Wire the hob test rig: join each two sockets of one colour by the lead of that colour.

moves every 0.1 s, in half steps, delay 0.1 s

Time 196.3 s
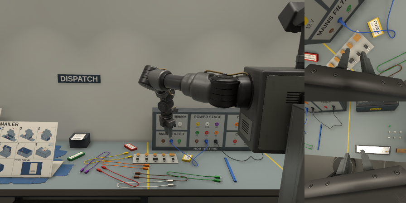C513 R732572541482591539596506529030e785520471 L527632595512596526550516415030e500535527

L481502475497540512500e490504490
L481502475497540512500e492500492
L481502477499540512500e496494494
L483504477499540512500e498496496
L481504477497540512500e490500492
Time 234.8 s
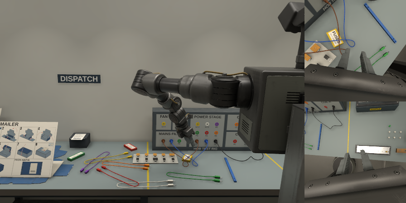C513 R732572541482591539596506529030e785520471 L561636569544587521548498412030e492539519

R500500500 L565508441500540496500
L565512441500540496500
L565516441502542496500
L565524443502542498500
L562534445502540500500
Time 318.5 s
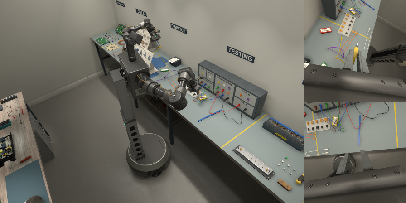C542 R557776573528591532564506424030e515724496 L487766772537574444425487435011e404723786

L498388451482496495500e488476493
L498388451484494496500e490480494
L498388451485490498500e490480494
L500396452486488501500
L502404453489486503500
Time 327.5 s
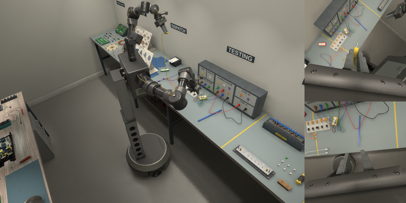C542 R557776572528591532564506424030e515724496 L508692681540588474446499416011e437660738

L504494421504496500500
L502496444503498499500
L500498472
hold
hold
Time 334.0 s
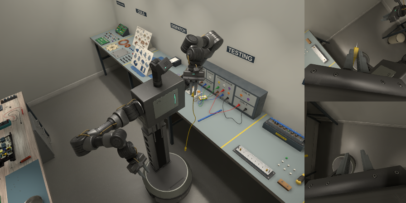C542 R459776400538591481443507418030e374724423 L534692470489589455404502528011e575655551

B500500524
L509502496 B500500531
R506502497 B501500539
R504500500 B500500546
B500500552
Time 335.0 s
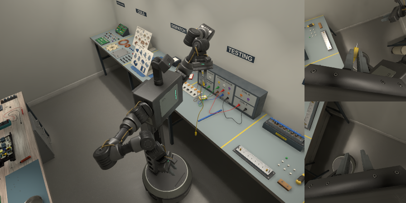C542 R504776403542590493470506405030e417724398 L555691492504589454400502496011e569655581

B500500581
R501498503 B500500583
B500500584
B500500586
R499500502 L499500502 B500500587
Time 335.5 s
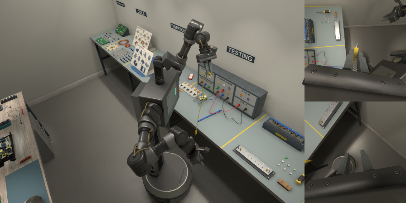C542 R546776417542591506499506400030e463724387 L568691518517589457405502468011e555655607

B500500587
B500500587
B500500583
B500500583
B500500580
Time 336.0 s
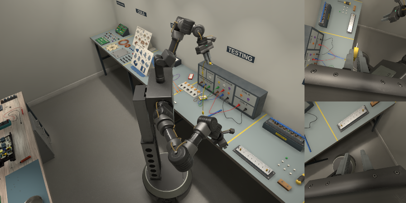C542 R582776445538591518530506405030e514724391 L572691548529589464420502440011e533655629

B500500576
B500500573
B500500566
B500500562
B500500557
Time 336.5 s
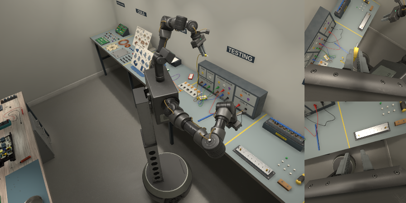C542 R606776478532591528555506417030e555724407 L569691574538589474439502420011e509655641

L499500497 B500500550
R499500497 B500500543
B500500537
B500500529
R499500497 B500500522
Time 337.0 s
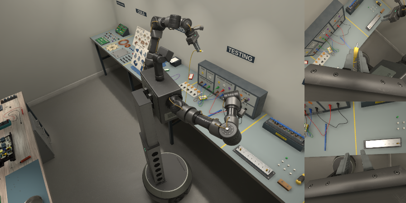C542 R616776502526591533569506428030e578724423 L562691590542589481454502411011e492655645

B500500514
R498498496 L499498497 B500500507
hold
hold
L500500500
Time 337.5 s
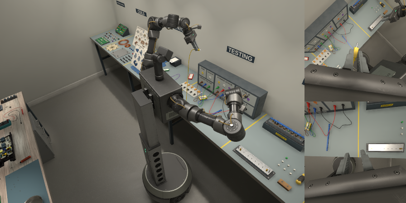C542 R618776508525591534572506431030e583724428 L560691593543589483459502409011e487655646

hold
R501500503 L501500503500502500500
hold
hold
hold
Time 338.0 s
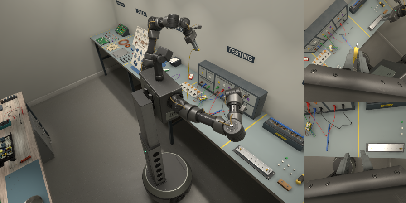C542 R618776508525591534572506431030e583724428 L560691593543589482458502409011e487655646

hold
hold
hold
hold
hold
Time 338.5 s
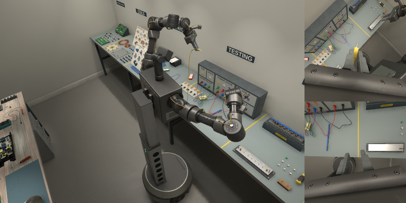C542 R618776508525591534572506431030e583724428 L561691593543589482458502409011e487655646

hold
hold
hold
hold
hold
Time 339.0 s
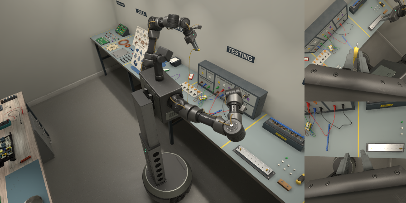C542 R618776508525591534572506431030e583724428 L561691593543589482458502409011e487655646

hold
hold
hold
hold
hold
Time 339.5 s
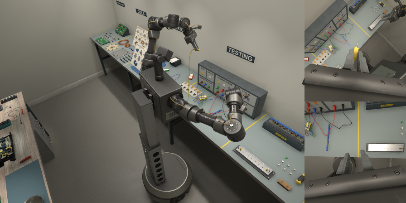C542 R618776508525591534572506431030e583724428 L561691593543589482458502409011e487655646

hold
hold
hold
L501500498
L511506485500496500500
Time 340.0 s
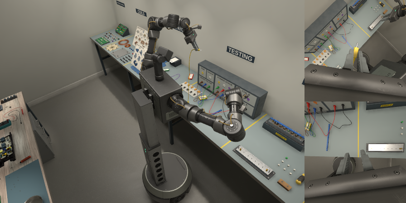C542 R618776508525591534572506431030e583724428 L561691593543589482458502409011e487655646

L522512469499492502500
L538520446498488503500
L554528430498484503500
L571536421498476503500
L581542427496470502500
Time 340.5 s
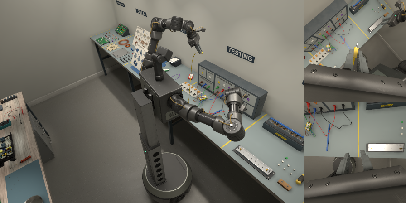C542 R618776508525591534572506431030e583724428 L567695584542589485465501406011e495655637

L586548446493464500500
L588552467490462501500e564528440
L592556481486462501500
L597560484481466501500
L595568483478474501500
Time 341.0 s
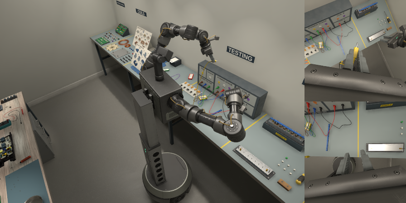C542 R618776508525590534572506431030e583724428 L589707571543590492494494400011e513660618

L592578481475484504500
L574592483473492510500
L553600489475496516500
L529596498480498519500
L511582504487498518500e538548522
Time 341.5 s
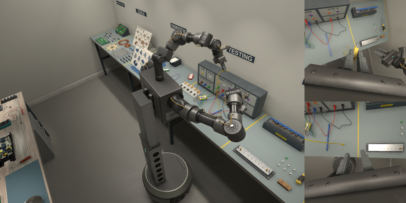C542 R618776508525591534572506431030e583724428 L608728567538590480509475404011e532676619

L499560506495500513500
L495542504497500510500
L496532502498500508500
L498528503498500508500
L497530505500500507500
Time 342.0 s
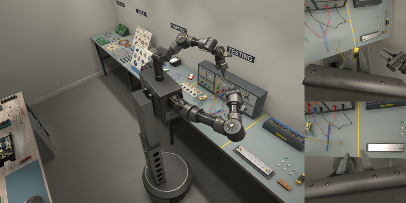C542 R618776508525590534572506431030e583724428 L610742568528592474513470406011e539685623

L496530511500500507500
L492540518503498511500
L486552529505498515500
L481570542510498519500
L476584558514496524500
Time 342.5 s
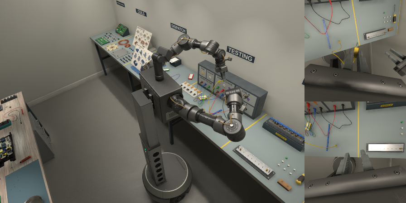C542 R618776508525591534572506431030e583724428 L608752571520595476516472405011e542690624

L471592571517494526500e515530511
L467594578517494526500e513530517
L464592583515494522500
L462590582511494520500
L463586580509494517500
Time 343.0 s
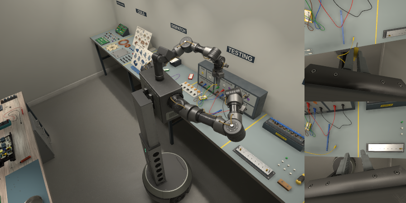C542 R618776508525590534572506431030e583724428 L601774588501599488524488404011e546698628

L467588582506494513500
L474586582505494507500
L482586584504494500500e496546567
L496582588505492491500e488538569
L510578591507490483500e485542570
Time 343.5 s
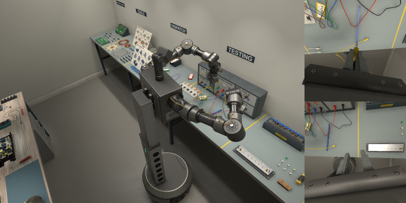C542 R618776508525591534572506431030e583724428 L594796608493600493530496405011e547710643

L525568593512486475500e484540564
L534562593516484468500e482536559
L542548588517484466500e482534552
L540538578516484468500e484546548
L536528569518482469500e487556543
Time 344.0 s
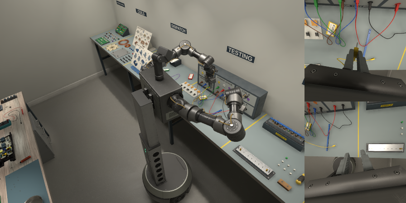C542 R618776508525591534572506431030e583724428 L599812629511599502539498408011e543719659

L530522564517482471500e490550533
L531522559517482475500e490548526
L533526558515482478500e497546514
L537534551512488484500
L541538542506492490500
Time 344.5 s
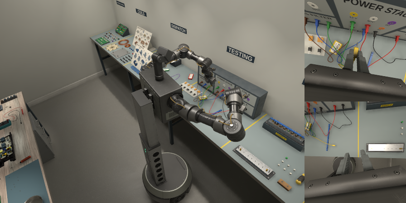C542 R618776508525591534572506431030e583724428 L608820647533592521553500415011e541732666

L538538531
L531532522
L518520513
Le502514501
hold
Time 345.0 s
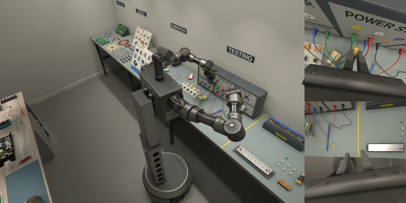C542 R618776508525591534572506431030e583724428 L616828654537590524556499417011e542739665

hold
hold
L506498510
L513498521
L518500529
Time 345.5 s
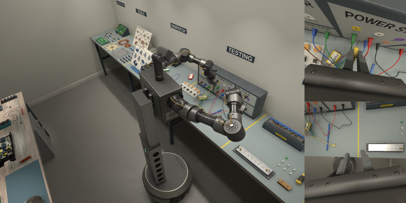C542 R618776508525591534572506431030e583724428 L617828655537590524556499417011e542741665

L519500527502502501500
L519500520
L517498514
L515498511
L512498507
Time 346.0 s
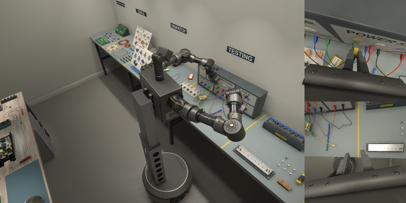C542 R618776508525591534572506431030e583724428 L621828660536590524555500417011e543742663

L510500506
L514500508
hold
L510498503
hold
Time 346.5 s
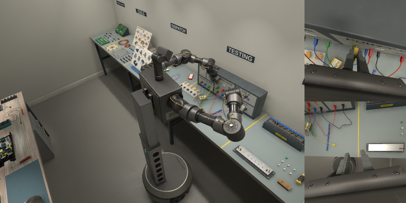C542 R618776508525591534572506431030e583724428 L624828662536590524555501417011e544742661

L504498500499500497500
hold
hold
hold
hold
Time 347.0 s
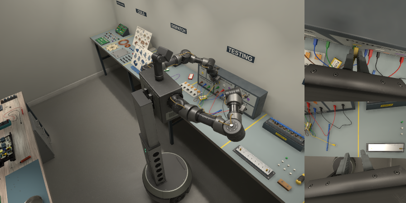C542 R618776508525591534572506431030e583724428 L624828662536590524556500417011e544742661

L511498504502500497500
L520498509503500495500
L526498515504500493500
L529498517
L524498514
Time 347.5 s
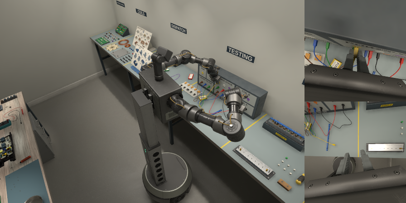C542 R617776508525590534572506431030e583724428 L625828663537590525556500417011e545743660

L523498513
L515498506501502494500
L506498501499502497500
L503498499
L499498497
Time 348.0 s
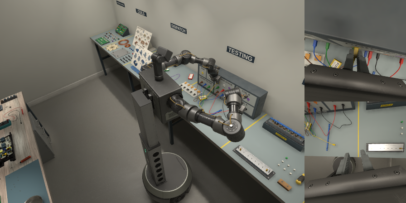C542 R618776508525590534572506431030e583724428 L625828663536590524556500417011e545743660

L500498496
hold
L506498501501500498500
L515498506502500497500
L518498508
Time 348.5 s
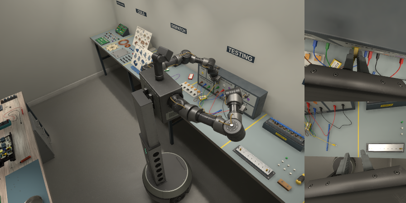C542 R618776508525591534572506431030e584724428 L625828663537590525556500417011e545743661

L522498510503502495500e504496493
hold
hold
hold
L521498512502500492500
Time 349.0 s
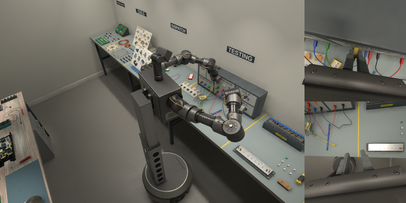C542 R617776508525590535572506431030e583724428 L625828663536590525555501417011e545743659

hold
hold
L513498505504500493519
L504496498
L495484493
L478474485501504498500
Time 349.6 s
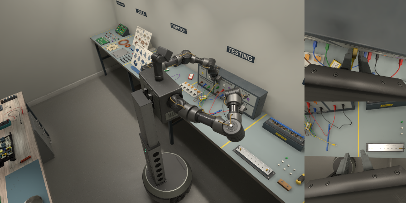C542 R618776508525590534572506431030e583724428 L626827663538589526556500417025e545742660

L466450478500510500500
L457436471500520504500
L455438470500528507500e475442532
L457446466501534510500
L460460457500538512500
